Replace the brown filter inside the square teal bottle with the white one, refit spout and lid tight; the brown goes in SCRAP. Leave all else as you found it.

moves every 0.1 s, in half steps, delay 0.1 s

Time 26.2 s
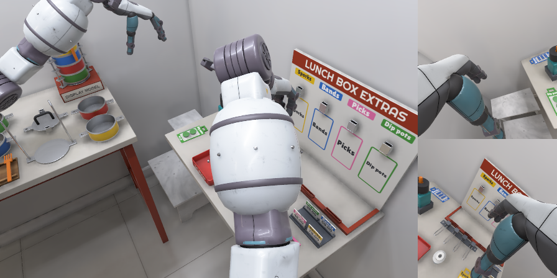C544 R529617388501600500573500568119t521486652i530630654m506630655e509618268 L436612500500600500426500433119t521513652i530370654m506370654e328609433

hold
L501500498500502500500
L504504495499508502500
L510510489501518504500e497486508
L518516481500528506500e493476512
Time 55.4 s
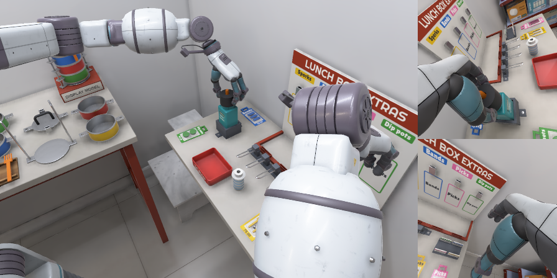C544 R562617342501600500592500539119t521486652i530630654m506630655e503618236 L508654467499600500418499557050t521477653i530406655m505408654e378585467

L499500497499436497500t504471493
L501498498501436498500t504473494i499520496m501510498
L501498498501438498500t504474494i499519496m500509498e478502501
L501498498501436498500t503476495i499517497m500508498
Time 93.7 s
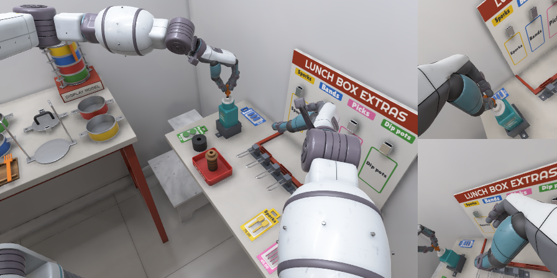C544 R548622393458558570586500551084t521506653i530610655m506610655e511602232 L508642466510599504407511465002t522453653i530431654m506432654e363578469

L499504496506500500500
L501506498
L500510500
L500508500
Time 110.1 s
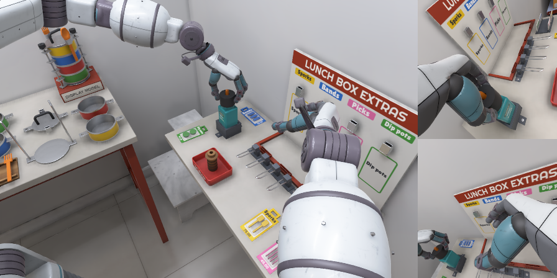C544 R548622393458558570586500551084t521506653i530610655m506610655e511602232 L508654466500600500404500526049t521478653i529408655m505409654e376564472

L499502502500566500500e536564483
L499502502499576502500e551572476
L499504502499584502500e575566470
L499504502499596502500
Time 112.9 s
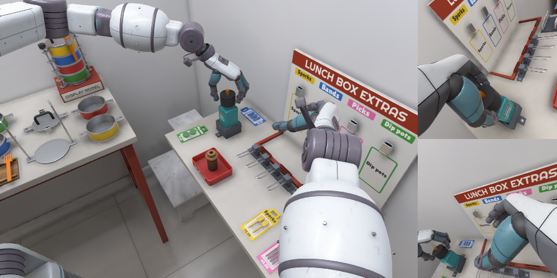C544 R548622393458558570586500551084t521506653i530610655m506610655e511602232 L508654466499600500401499510063t521484653i530401655m505400655e373571471

L501504498500446500500e497500501
L503502499500444500500
L502500501502436501500
L502498501502430501500
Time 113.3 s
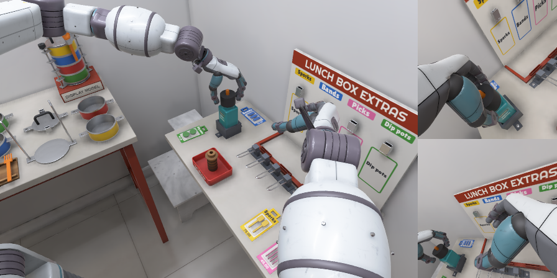C544 R548622393458558570586500551084t521506653i530610655m506610655e511602232 L508654466500600499405500470063t521484653i530401655m505400655e372571471

L500500500502422501500
L502500501502408501500e559528485
L502502501504394501500
L504498501503388503500e600538470
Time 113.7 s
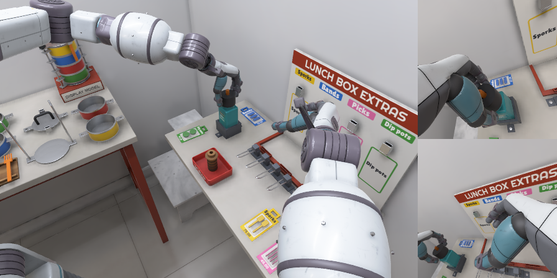C544 R547622393458558570586500551084t521506653i530610655m506610655e511602232 L508654466501600498438499422063t521483653i530401655m505400655e379576469

L503504499502388505500
L503500499502388505500e609540457
L501498498502396505500
L500498500502424505500
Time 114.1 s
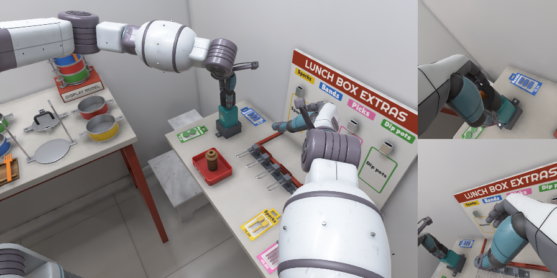C544 R548622393458558570586500551084t521506653i530610655m506610655e511602232 L509654467502600499515499401063t521483653i530401655m505400655e399585463

L499502497501458504500
L498500499501482503500
hold
hold
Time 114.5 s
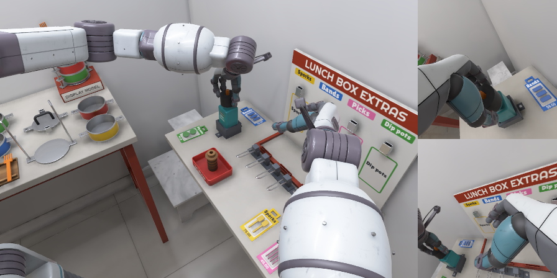C544 R548622393458558570586500551084t521506653i530610655m506610655e511602232 L509654466501600500551499414063t521483653i530401655m505400655e409589457

hold
L500502500499502502500t500498500i500502500m500502500
L500500500500506500500t500494500i500505500m500506500
L500500500500512500500t500491500i500505500
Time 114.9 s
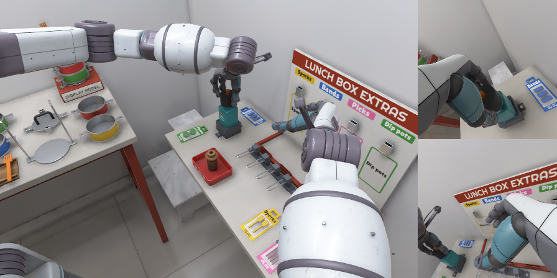C544 R548622393458558570586500551084t521506653i530610655m506610655e511602232 L509654466500600500551500414062t521483653i530401655m505401655e409589457

L500500500500522500500t500496500i500505500m500505500
L500500500500556500500t500502500i500501500m500505500e454474526
L500500500498592499500t500495499i500505499m500502499
L498500499498608499500t501481497i500512498m501505499
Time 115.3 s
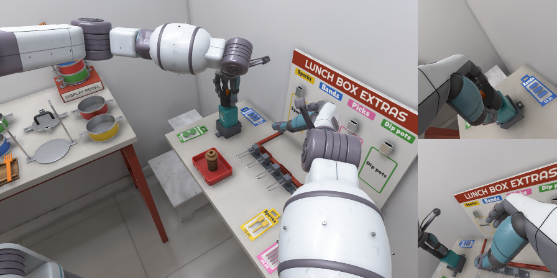C544 R548622393458558570586500551084t521506653i530610655m506610655e511602232 L509654466500600500538500408053t521479653i530405655m505406655e405586460

L496502499499612497500t502469493i500518496m501508497e396458541
L497500497499614497500t502468492i500520496m501509497
L499500497497612497500t503468492i499521496m500511497
L498500499497600497500
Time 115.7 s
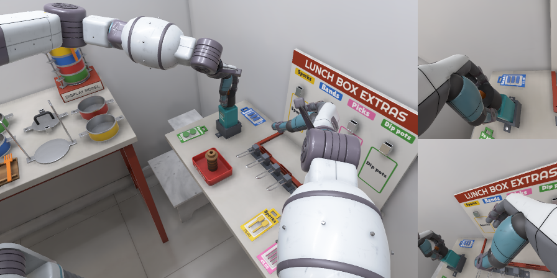C544 R547622393458558570586500551084t521506653i530610655m506610655e511602232 L509654466499600501452500412049t521476653i530407654m506407654e384578468

L498500499497586497500e448464515
L498500499496576499500t502470493
L500500500496568499500e482470508
L499500502496560499500t502473494i500519496m501510498
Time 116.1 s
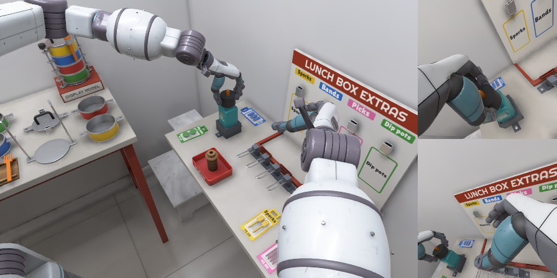C544 R548622393458558570586500551084t521506653i530610655m506610655e511602232 L508654466499600501408500461049t521476653i529406655m505408654e373571471

L499500502496554499500t502474494m501509498
L499500502498554499500t502475495i500517497
L499500502498554499500
L502500501498554499500t502476495
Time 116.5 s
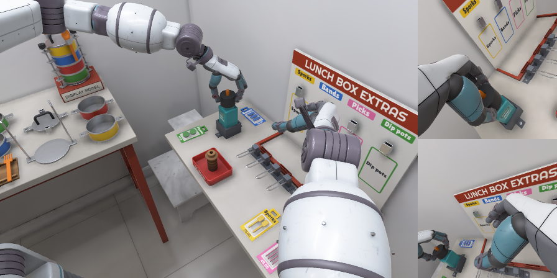C544 R548622393458558570586500551084t521506653i530610655m506610655e511602232 L508654466500600501400500502049t521477653i530407655m505408654e373568471

L502500501500554500500i499516497m501508498
L500498500500556500500e527532491
L500498500500566500500e536554483
L503498499500576500500e554570475
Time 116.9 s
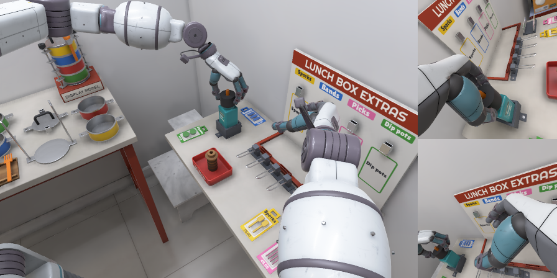C544 R548622393458558570586500551084t521506653i530610655m506610655e511602232 L508654466500600501409500541049t521477653i530407655m505408654e377572470

L502502501499582502500
L500502500499592502500
L502498501499596502500
L503498499499574502500
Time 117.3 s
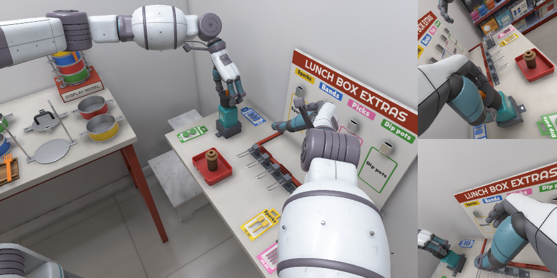C544 R548622394458558570586500551084t521506653i530610655m506610655e511602232 L508655467501600500449500586049t521477653i530407655m506408654e391583465

L503498499501546503500
L498498499501520503500
L498498499501506503500t502475495i500517497m501509498
hold
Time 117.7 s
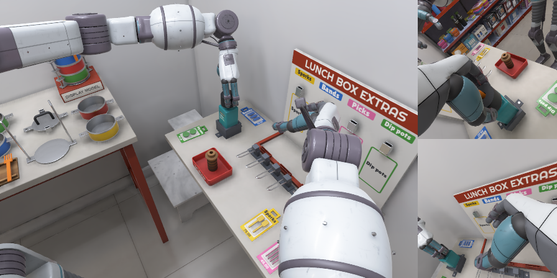C544 R548622393458558570586500551084t521506653i530610655m506610655e511602232 L509654466501600500485501599049t521477653i530407655m506407655e404584461

hold
hold
L500500500500498500500t501481497i499513498m500507499
L500500500500496500500t500494499i500504499m500502499
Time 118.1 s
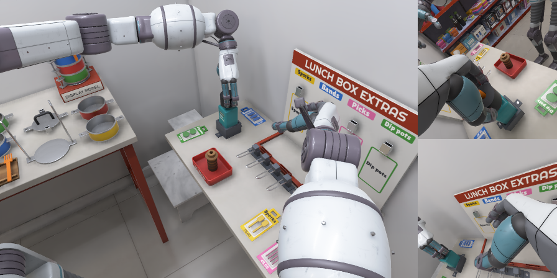C544 R548622393458558570586500551084t521506653i530610655m506610655e511602232 L508655466500600500485500599049t521477653i531407655m506408655e404584461

L498500499500496500500t500501500i500499500m500499500
L498498499500494500500
L500498500500492500500i500499500m500499500
L500498500500482500500t501500500i500499500m500499500
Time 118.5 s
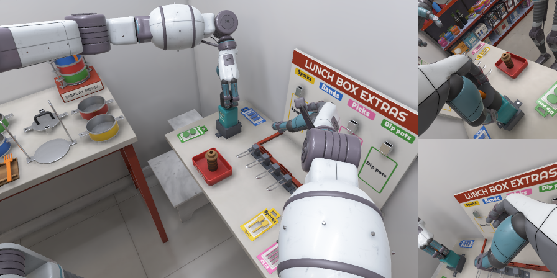C544 R548622393458558570586500551084t521506653i530610655m506610655e511602232 L508655466500600500482500598053t521479653i531405655m506406655e403584461

L500500500500446500500t500502500i500497500m500497500
L500500500500410500500t500506500i500494500m500495500
L496500501499402497500i499496500e391486531
L496498499499410497500i499499500
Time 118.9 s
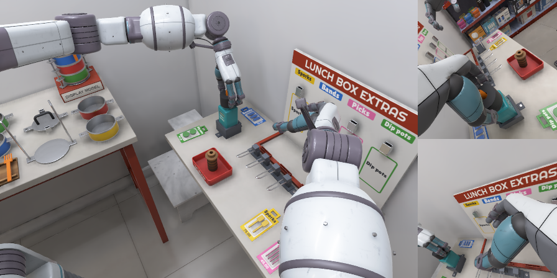C544 R548622393458558570586500551084t521506653i530610655m506610655e511602232 L509655466499600501447498585059t521482653i531402655m506403655e392584465

L499498497499418497500t501500500
L501504496499428497500t500499500
L503502499501436496500
L501500498501438498500t500499500
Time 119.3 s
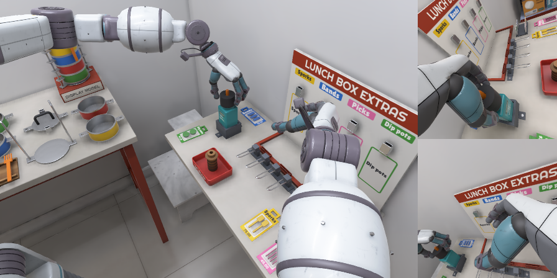C544 R547622393458558570586500551084t521506653i530610655m506610655e511602232 L508655466499600500408499539063t521484653i530401655m506401655e376580468

L499500497501438498500e471502502
L499500497501438498500e477528494
L501502498501438498500e484540490
L502498501503436499500
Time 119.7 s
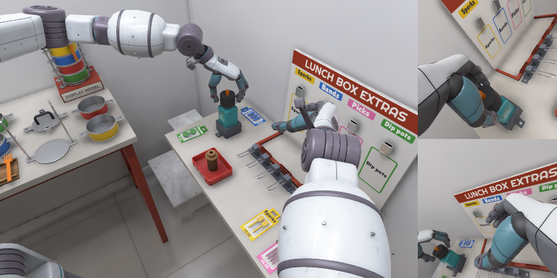C544 R547622393458558570586500551084t521506653i530610655m506610655e511602232 L508655466499600499400499494063t521484653i530401655m506401655e370581468

L502502501502430501500
L504500501502422501500
L502500501502414501500
L503500499502402501500
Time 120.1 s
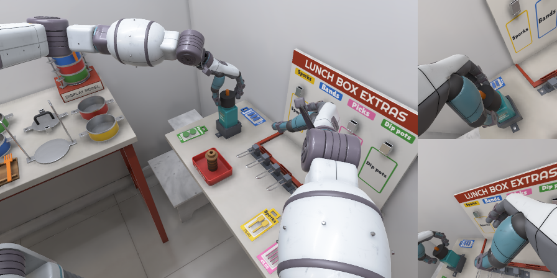C544 R548622393458558570586500551084t521506653i530610655m506610655e511602232 L509654466500600499417500445063t521484653i530401655m506401655e371587466

L502502501504392501500
L502500501503388503500e602554458
L502500501503388503500
L502500501502388505500
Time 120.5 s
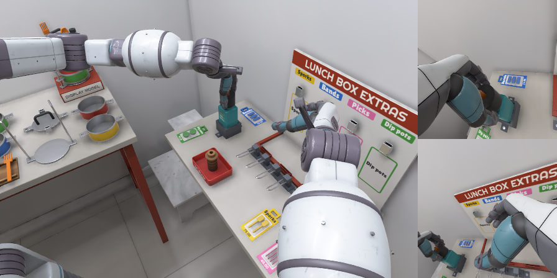C544 R548622393458558570586500551084t521506653i530610655m506610655e511602232 L509655467502600498478499402063t521484653i530401655m506401655e386598460

L501502498502400505500e606526449
L501500496502432505500e576476483
L500498500502462505500e545452506
hold
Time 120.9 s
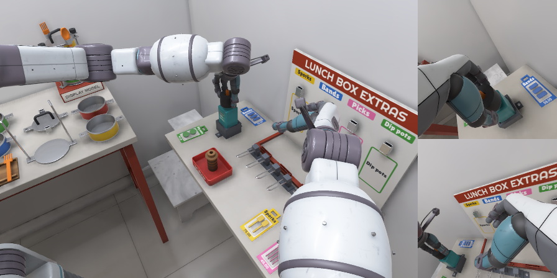C544 R548622393458558570586500551084t521506653i530610655m506610655e511602232 L509655466502600500545499411062t521484653i530401655m506401655e406603453

hold
hold
L501498498500500500500
hold
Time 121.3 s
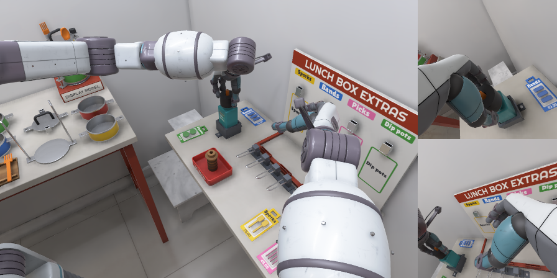C544 R548622393458558570586500551084t521506653i530610655m506610655e511602232 L508655467500600500551500414062t521484653i530401655m506401655e408599453

L500500500
Lt500497500i500503500m500503500
L500500500500502500500t500494500i500505500m500506500
L500500500500506500500t500495500i500505500
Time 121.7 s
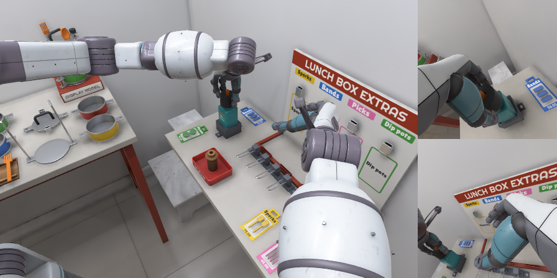C544 R548622393458558570586500551084t521506653i530610655m506610655e511602232 L509654466500600500551500414060t521482653i530402655m506402655e408599453

L500500500500512500500t500496500i500505500m500506500
L500500500500532500500i500502500m500502500e474484518
L500502500500568500500t501485498i500509499m500505499
L498502499498598499500t502473494i500516496m500508497
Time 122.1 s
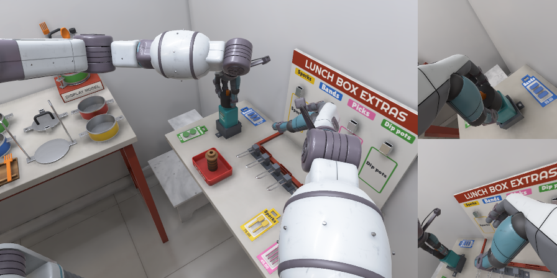C544 R548622393458558570586500551084t521506653i530610655m506610655e511602232 L509654467500600500534500406053t522479653i530406655m506407655e405597455

L496502499498612499500t502469492i500520495m500510496e396452552
L496500499499614497500t502470493
L498500499499614497500t502469492i499522495m501512497
L498500499497608497500e411452529
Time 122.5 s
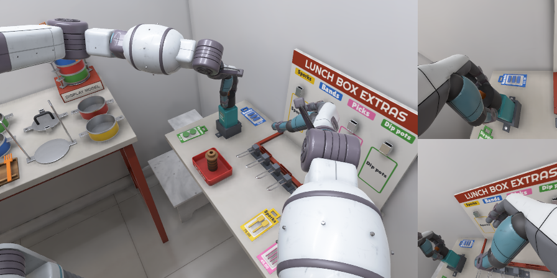C544 R547622393458558570586500551084t521506653i530610655m506610655e511602232 L509655466499600501455500411049t522477653i530407654m505407654e386588464

L498500499497594497500
L498500499497582497500e456458516
L500500500496576499500t502470493i500521496
L499500502496568499500
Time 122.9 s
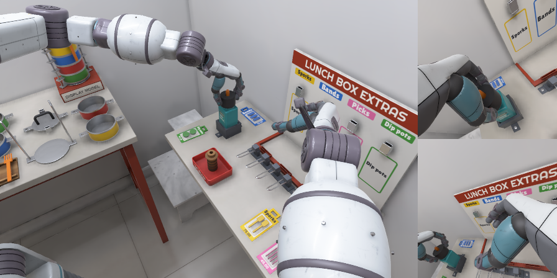C544 R548622393458558570586500551084t521506653i530610655m506610655e511602232 L508655466499600501409500458049t522477653i530407654m506407654e372580469

L499500502496560499500t501472493i500520496m501511497
L499500502498558499500t501473494i499519497m501511498e503486503
L499500502498558499500i499518497m500510498
L499500502498558499500t502474495
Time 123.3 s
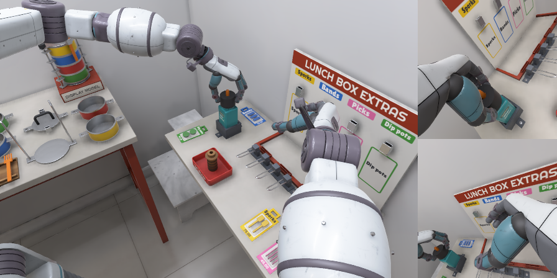C544 R548622393458558570586500551084t521506653i530610655m506610655e511602232 L508655466500600501400500503050t521477653i530407655m506407655e371575470

L502500501498560499500t502476495i499517497
L502500501498560499500t502477496i499516497m501509498
L502498501498566499500e543536486
L502498501500574500500t501477496i500515497e558558476
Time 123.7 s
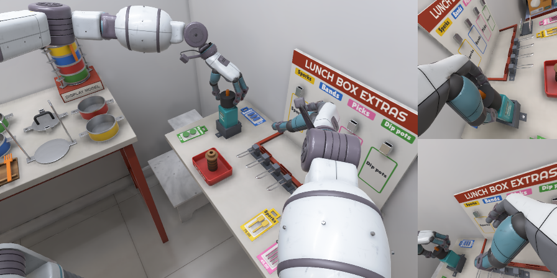C544 R548622393458558570586500551084t521506653i530610655m506610655e511602232 L508655466501600500411500546050t521478653i530407655m505408655e375578469

L502500501499582502500e575560468
L500502500499592502500
L503500499500598500500t501477496m500508498
L503498499501578503500
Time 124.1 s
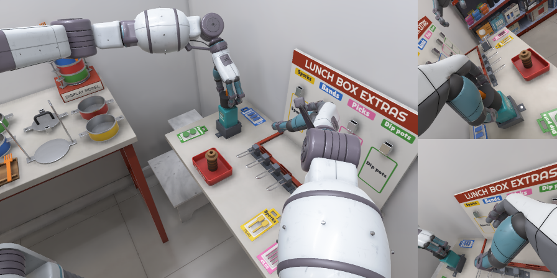C544 R548622393458558570586500551084t521506653i530610655m506610655e511602232 L508655467502600500455501589050t521478653i530407655m506408655e390588464

L503498499501548503500
L500498500501522503500
hold
L498500499
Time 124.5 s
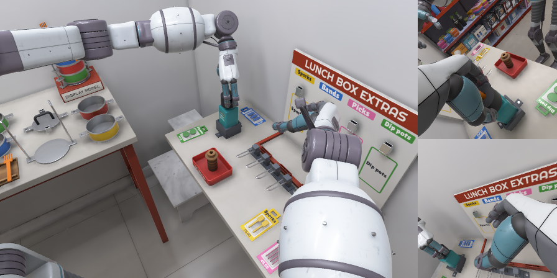C544 R548622393458558570586500551084t521506653i530610655m506610655e511602232 L508655466501600500485500599050t521478653i530407655m505408655e404588460

hold
hold
L500500500500498500500t502482497i499511498m501506498
L500498500500496500500t501493499i500504499m500502499
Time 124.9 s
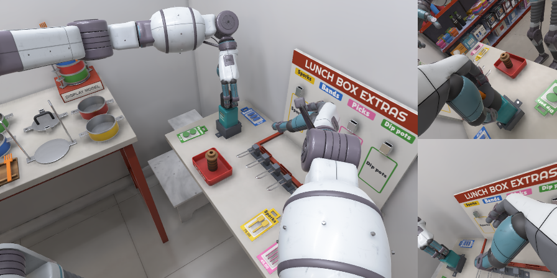C544 R548622393458558570586500551084t521506653i530610655m506610655e511602232 L508655466501600500485500599050t521478653i530407655m505408655e404588460

L500500500500496500500t500501500i500499500m500499500
L500500500500496500500
L498500499500492500500
L498500499500480500500t500501500i500499500m500499500
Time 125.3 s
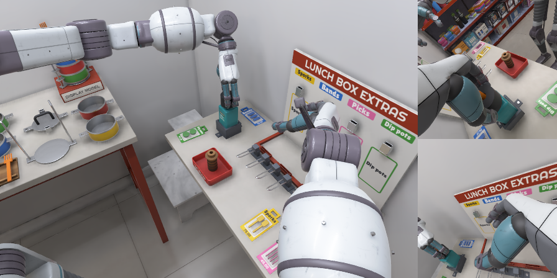C544 R548622393458558570586500551084t521506653i530610655m506610655e511602232 L508655466501600501481500598054t521480653i530406655m505406655e403588460

L500500500500446500500t500502500i500497500m500497500e437496522
L500500500500412500500t500505500i500493500m500494500
L498498499498402499500t501504500i500496500
L496498499497410497500t501502500
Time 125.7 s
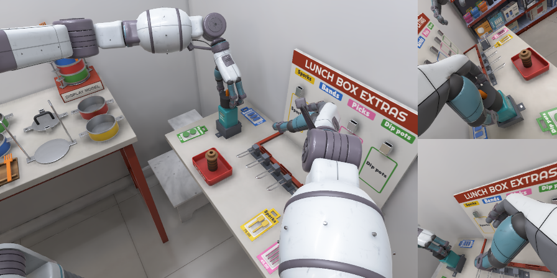C544 R548622393458558570586500551084t521506653i530610655m506610655e511602232 L509655466499600501447498585059t521482653i530403655m505403655e392588463

L500498500499418496500e418476521
L501500498501426496500t500499500i499500500
L501500498501432498500
L501500498499436497500
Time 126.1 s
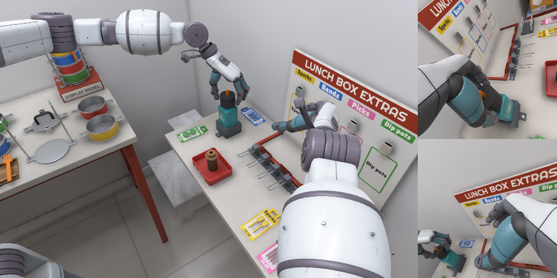C544 R548622393458558570586500551084t521506653i530610655m506610655e511602232 L508655466499600500406499533063t521484653i530400655m505400655e375584467

L501500498501436498500e471514498
L498500499501436498500
L500502500501434498500
L502498501503432499500
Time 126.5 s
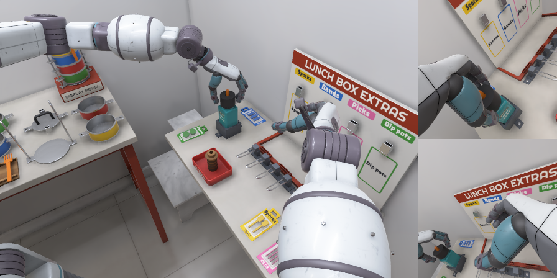C544 R548622393458558570586500551084t521506653i530610655m506610655e511602232 L508655466500600499401500486063t521484653i529400655m505400655e369585467

L503500499502426501500
L502502501502420501500
L504500501502412501500
L502502501504398501500
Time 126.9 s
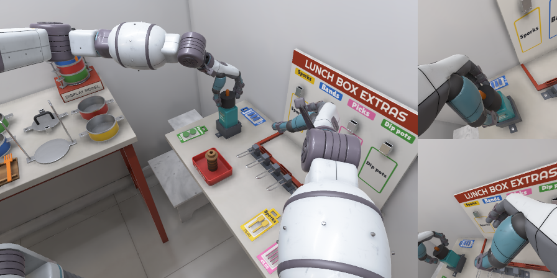C544 R548622393458558570586500551084t521506653i530610655m506610655e511602232 L509655466501600499424500435063t521484653i529400655m505400655e371590465

L502500501503390503500
L502500501503388503500
L502500501503386503500e612552443
L502502501502386505500e617538440
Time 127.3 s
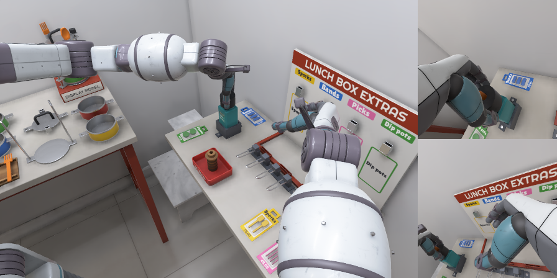C544 R548622393458558570586500551084t521506653i530610655m506610655e511602232 L509655467502600499494499400063t521484653i529400655m505400655e388602458

L503500499502410505500e597494467
L501500496502442505500e566452500
L497498501502470505500e536448513
hold
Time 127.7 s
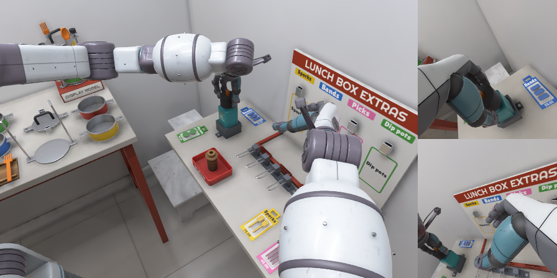C544 R548622393458558570586500551084t521506653i530610655m506610655e511602232 L509655466501600500549500413063t521484653i529400655m505400655e406602452

L498500499
hold
hold
hold
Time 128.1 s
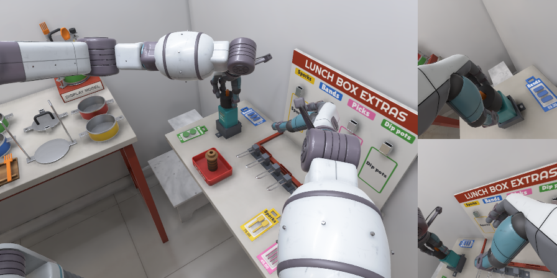C544 R548622393458558570586500551084t521506653i530610655m506610655e511602232 L509655467500600500551500414063t521484653i529400655m505400655e408599453

L500500500500502500500t500498500i500502500m500503500
L500500500500504500500t500494500i500506500m500506500
L500500500500510500500t500491500i500509500m500509500
L498500499498522499500t500489500i500510500m500506500
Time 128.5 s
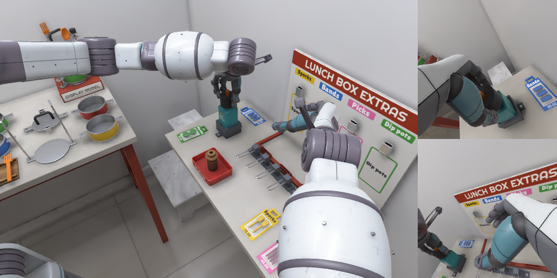C544 R548622393458558570586500551084t521506653i530610655m506610655e511602232 L509655467500600500549500413056t521480654i529404655m505405655e408599453

L498500499498550499500t500501500i501500500m500502500
L497502501501578498500t500490498i500507498m501504498e427466542
L498502499501594498500t501477495i500515497m501508497
L498500499498598499500t502467492i500521496m501511497
